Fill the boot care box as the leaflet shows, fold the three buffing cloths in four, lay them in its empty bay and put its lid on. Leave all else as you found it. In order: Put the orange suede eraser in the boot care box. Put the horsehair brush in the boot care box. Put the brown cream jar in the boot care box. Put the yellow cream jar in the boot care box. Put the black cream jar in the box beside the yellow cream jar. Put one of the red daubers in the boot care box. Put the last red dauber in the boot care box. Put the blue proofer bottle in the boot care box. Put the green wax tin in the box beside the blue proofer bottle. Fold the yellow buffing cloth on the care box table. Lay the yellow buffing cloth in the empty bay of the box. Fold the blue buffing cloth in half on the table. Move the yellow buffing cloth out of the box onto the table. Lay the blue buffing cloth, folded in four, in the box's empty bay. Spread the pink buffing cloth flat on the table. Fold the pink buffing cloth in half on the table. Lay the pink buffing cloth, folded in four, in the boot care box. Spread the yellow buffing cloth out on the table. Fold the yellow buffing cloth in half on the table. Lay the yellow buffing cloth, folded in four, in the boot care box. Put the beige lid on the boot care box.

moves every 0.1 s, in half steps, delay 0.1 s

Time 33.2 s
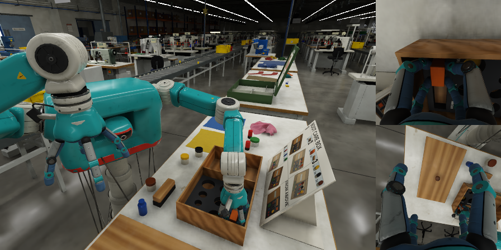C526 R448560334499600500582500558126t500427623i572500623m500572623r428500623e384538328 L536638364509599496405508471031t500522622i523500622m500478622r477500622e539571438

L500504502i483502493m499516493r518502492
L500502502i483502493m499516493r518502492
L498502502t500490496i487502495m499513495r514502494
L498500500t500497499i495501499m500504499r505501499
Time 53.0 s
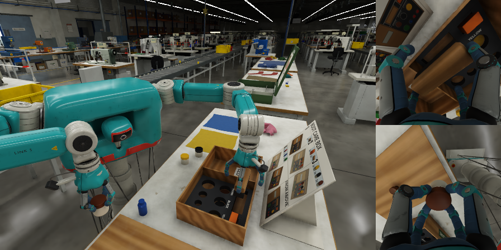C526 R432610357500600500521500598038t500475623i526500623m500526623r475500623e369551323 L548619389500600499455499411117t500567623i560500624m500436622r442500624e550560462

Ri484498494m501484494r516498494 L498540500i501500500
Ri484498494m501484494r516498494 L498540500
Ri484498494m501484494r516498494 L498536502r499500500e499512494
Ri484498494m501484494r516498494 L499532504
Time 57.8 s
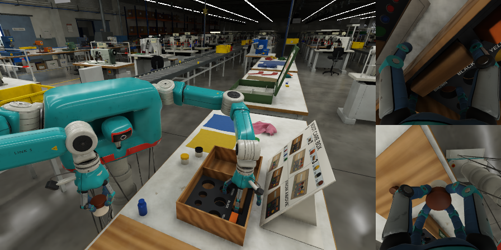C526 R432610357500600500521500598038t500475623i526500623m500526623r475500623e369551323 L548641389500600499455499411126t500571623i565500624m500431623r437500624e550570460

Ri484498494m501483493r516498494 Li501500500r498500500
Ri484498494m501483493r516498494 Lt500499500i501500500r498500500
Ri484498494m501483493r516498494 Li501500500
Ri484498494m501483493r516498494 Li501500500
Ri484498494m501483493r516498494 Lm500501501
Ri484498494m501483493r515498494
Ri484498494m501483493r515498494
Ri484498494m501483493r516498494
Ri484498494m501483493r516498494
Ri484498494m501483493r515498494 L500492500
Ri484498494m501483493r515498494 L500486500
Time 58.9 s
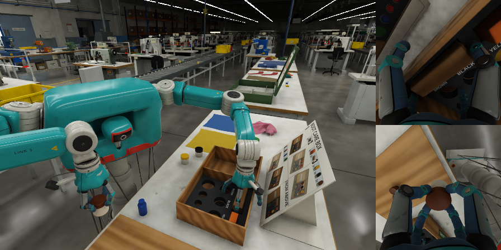C526 R432610357500600500521500598038t500475623i526500623m500526623r475500623e369551323 L548641389500600499455499411123t500568623i568500623m500432623r432500623e550570460

Ri484498494m501483493r515498494 L500478502
Ri484498494m501483493r515498494 L498476502502500500500
Ri484498494m501483493r515498494 L498474502
Ri484498494m501483493r515498494 L498474500
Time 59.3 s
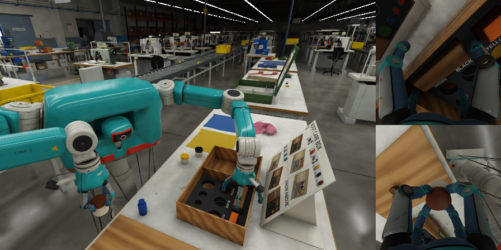C526 R432610357500600500521500598038t500475623i526500623m500526623r475500623e369551323 L548637389500600500455500411123t500568623i568500623m500432624r432500623e550568460

Ri484498494m501483493r515498494 L500466502
Ri484498494m501483493r515498494 L498458502
Ri484498494m501483493r515498494 L497446504
Ri484498494m501483493r515498494 L497438508
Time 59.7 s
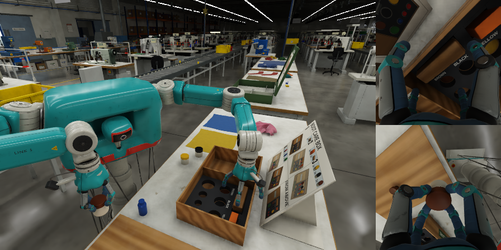C526 R432610357500600500521500598038t500475623i526500623m500526623r475500623e369551323 L548629389500600500455500411123t500568623i568500623m500432624r432500623e550564461

Ri484498494m501483493r515498494 L501438520t500491501i492500500m500507500r508500500
Ri484498494m501483493r515498494 L504446543t500487501i489500500m500511500r512500500
Ri484498494m501483493r515498494 L509460566t500488500i489500499m500511499
Ri484498494m501483493r515498494 L511470582i490500499m500510499r511500499
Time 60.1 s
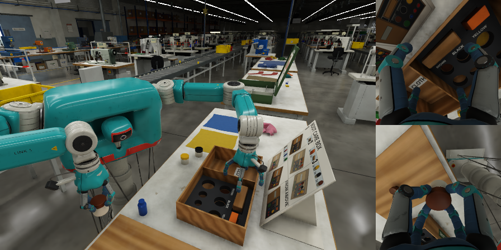C526 R432610357500600500521500598038t500475623i526500623m500526623r475500623e369551323 L549617395500600500455500411105t500559624i560500624m500440624r441500624e552558470

Ri484498494m501483493r515498494 L512476590t500496500i489500500m500511500r511500500
Ri484497494m501483493r515497494 L513478593t500496500i494500500m500505500r505500500
Ri484497494m501483493r515497494 L513480593t500495500i494500500m500505500r505500500
Ri484497494m501483493r515497494 L513478593t500493500m500503500
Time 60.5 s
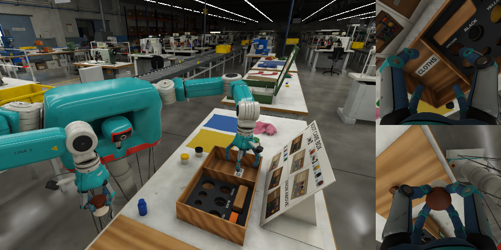C526 R432610357500600500521500598038t500475623i526500623m500526623r475500623e369551323 L552613412500600500455500411090t500553623i550500623m500450623r450500623e552554485

Ri484497494m501483493r515497494 L514478589t500499500i491500500m500509500r509500500
Ri484497494m501483493r515497494 L513478585i499500500m500502500r501500500
Ri484497494m501483493r515497494 L510482574t500501500i498500500m500502500r502500500
Ri484497494m501483493r515497494 L508486562t500491499i490500499m500510499r510500499
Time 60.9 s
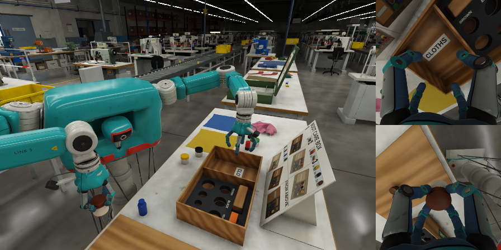C526 R432610357500600500521500598038t500475623i526500623m500526623r475500623e369551323 L555609431500600500455500411081t500550623i544500623m500456623r456500623e548548503

Ri484497494m501483493r515497494 L508488547t500497500i502500500m500498500r498500500
Ri484497494m501483493r515497494 L506490531
Ri484497494m501483493r515497494 L501494518t500502500
Ri484497494m501483493r515497494 Lr497500500
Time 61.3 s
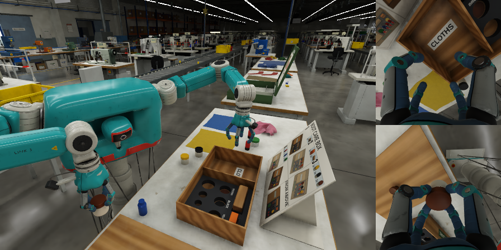C526 R432610357500600500521500598038t500475623i526500623m500526623r475500623e369551323 L557607442500600500455500411078t500546623i544500623m500455623r455500623e543543513

Ri484497494m501483493r515497494
Ri484497494m501483493r515497494
Ri484497494m501483493r515497494
Ri484497494m501483493r515497494 B500500502
Ri484497494m501483493r515497494 B500500508
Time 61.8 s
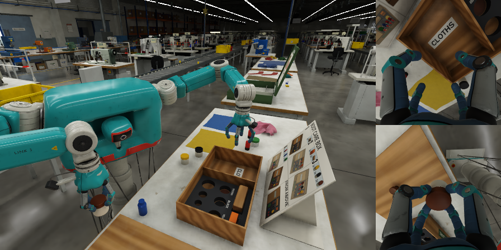C526 R432610357500600500521500598038t500475623i526500623m500526623r475500623e369551323 L557607442500600500455500411080t500547623i546500623m500453623r454500623e543543513

Ri484497494m501483493r515497494 B500500519
Ri484497494m501483493r515497494 L499498504 B500500531
R499496504i484497494m501483493r515497494 B500501540
Ri484497494m501483493r515497494 B500503548
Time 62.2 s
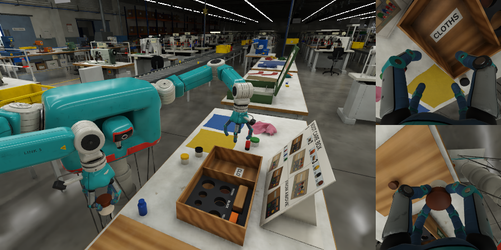C526 R439610359500600500513500599038t500475623i526500623m500526623r475500623e379551319 L556607454500600500462500408080t500547623i546500623m500453623r454500623e537543523

R502498500i484497494m501483493r515497494 L500498500 B500504556
R502498500i484497494m501483493r515497494 L500498502 B500505563
Ri484497494m501483493r515497494 L500498502500498500500 B500507568
Ri484497494m501483493r515497494 L500498502 B500509572
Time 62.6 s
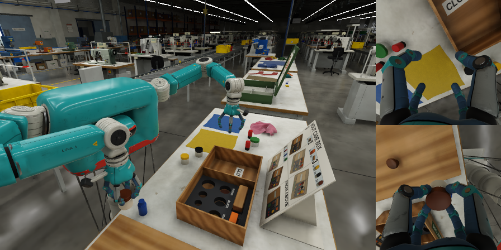C526 R454610364500600500494500600038t500475623i526500623m500526623r475500623e402551314 L552607479500600500480500402080t500547623i546500623m500453623r454500623e520543543

R502498500i484497494m501483493r515497494 B500511575
Ri484497494m501483493r515497494 B499513576
Ri484497494m502483493r515497494 B498516573
Ri484497494m502483493r515497494 B498519573
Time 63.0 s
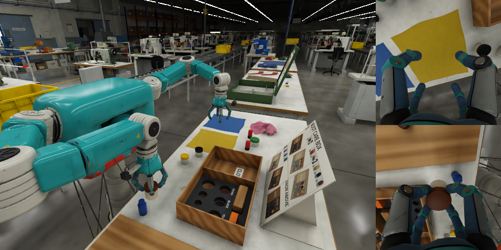C526 R472610374499600500471500596038t500475623i526500623m500526623r475500623e433551314 L540607508500600500504500400080t500547623i546500623m500453623r454500623e494543564

Ri484497494m502483493r515497494 B498521574
Ri484497494m502483493r515497494 B498523571
Ri484497494m502483493r515497494 B498526567
Ri484497494m502483493r515497494 B499528563
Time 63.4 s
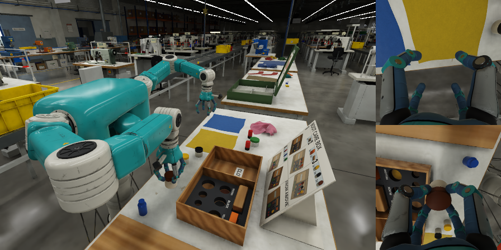C526 R485610385499600500454500589038t500475623i526500623m500526623r475500623e455551317 L526607530500600500523500403080t500547623i546500623m500453623r454500623e474543574

Ri484497494m502483493r515497494 L502498500 B500530559
Ri484497494m502483493r515497494 B501532554
Ri484497494m502483493r515497494 B503534544
Ri484497494m502483493r515497494 B504535535
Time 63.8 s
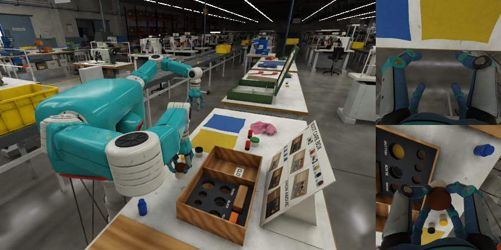C526 R493610396500600500440500580038t500475623i526500623m500526623r475500623e475551325 L510607546500600500538500407080t500547623i546500623m500453623r454500623e450543581

Ri484497494m502483493r515497494 B505536520
Ri484497494m502483493r515497494 L503498496502502500500 B505537505
R496496497i484497494m502483493r515497494
Ri484497494m502483493r515497494
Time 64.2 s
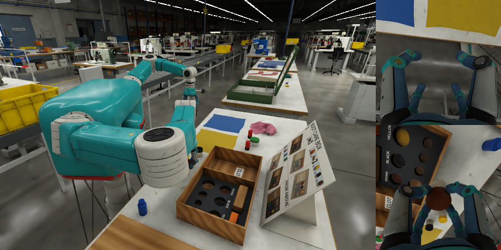C526 R497610401499600500435500576038t500475623i526500623m500526623r475500623e485551330 L505607551500600501543501410080t500547623i546500623m500453623r454500623e440543583

Ri484497494m502483493r515497494
Ri484497494m502483493r515497494
Ri484497494m502483493r515497494
Ri484497494m502483493r515497494
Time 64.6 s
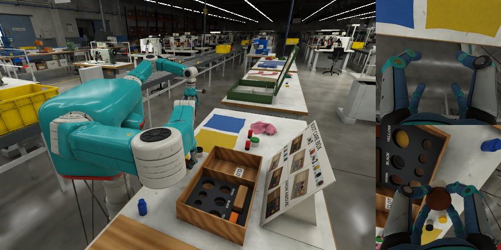C526 R496610400500600500435500576038t500475623i526500623m500526623r475500623e485551329 L505607551500600501543501410080t500547623i546500623m500453623r454500623e441543583

Ri484497494m502483493r515497494
Ri484497494m502483493r515497494
Ri484497494m502483493r515497494
Ri484497493m502483492r515497494
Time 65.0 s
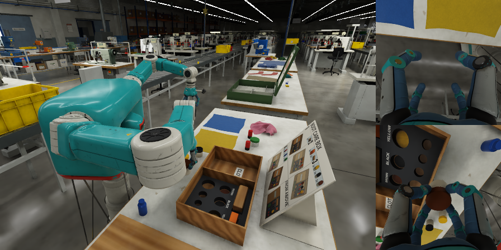C526 R496610400500600500435500576038t500475623i526500623m500526623r475500623e484551329 L505607551500600501543501410080t500547623i546500623m500453623r454500623e441543583

R502498500i484497493m502483492r515497494 B500500500
R510498501500504500500t500511496i484497494m502483493r515497494
R518496504500506500500i484497494m502483493r515497494
R534498501500510500500i484497494m502483493r515497494 L503498496
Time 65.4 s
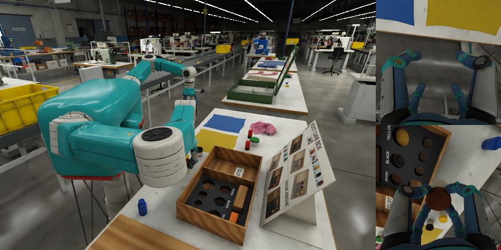C526 R498610401500600500437500577038t500474623i526500623m500526623r474500623e485551331 L503607552500600501543501410080t500547623i546500623m500453623r454500623e439543583

R549502499500514500500t500512495i484497494m502484493r515497494 L507498495500502500500
R558502504500518500500i484497494m502484493r515497494
R567500509500520498500i484497494m502484493r515497494 L492496503
R579502511500522498500i484497494m502484493r515497494 L494498503500498500500
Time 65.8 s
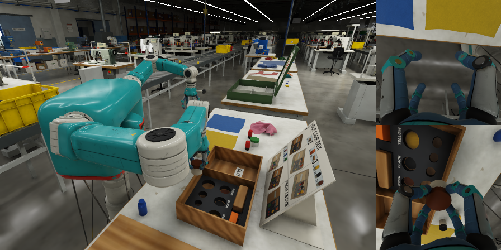C526 R511611401500600500448500585038t500475623i526500623m500526623r474500623e487553334 L505607551500600501542501409080t500547623i546500623m500453623r454500623e441543583

R585504510500524500500i484497494m502483493r515497494 L498500502
R583504510500522500500i484497494m502484493r515497494
R570506508500520498500i484497494m502484493r515497494
R554514505500520498500i484497494m502484493r515497494
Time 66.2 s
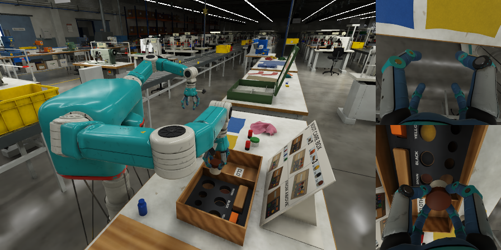C526 R528612403499600500461500592038t500475623i526500623m500526623r474500623e490555340 L505607551500600501543501410080t500547623i546500623m500453623r454500623e441543583

R540524503500516500500i484497494m502484493r515497494e511510526 L498496500
R528530504i484497494m502484493r515497494
R516532502i484497494m502484493r515497494
R506538501500500498500i484497494m502484493r515497494
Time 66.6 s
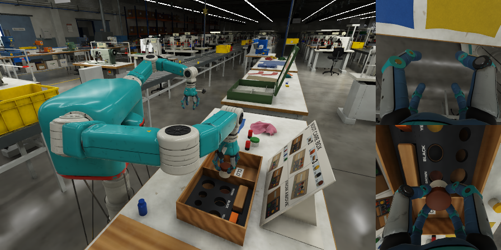C526 R536618404499600500469500595038t500475623i526500623m500526622r474500623e493557346 L505607551500600501543501410080t500547623i546500623m500453623r454500623e441543583

R502538500i484497494m502484493r515497494
R500538500i484497494m502484494r515497494
R498538500i484497494m502484494r515497494
R498536500i484497494m502484494r515497494
